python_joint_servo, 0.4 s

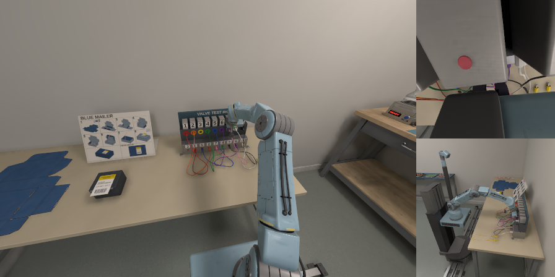R joints 23 50 28 68 -38 50 -6, 763 -97 153, 42 1 -91, -1 -100 -1, 11. Torso joints 470. Base. Camera 21 170 671, 78 -14 -61, -17 -99 0
arm.servo_j([0.395, 0.870, 0.483, 1.185, -0.670, 0.876, -0.104])
arm.gripper.move(0.011)
torso.move(0.470)
base.move(0.000, 0.000, 0.000)

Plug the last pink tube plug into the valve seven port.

arm.servo_j([0.413, 0.838, 0.487, 1.256, -0.659, 0.783, -0.063])
arm.gripper.move(0.000)
base.move(0.000, 0.000, 0.001)
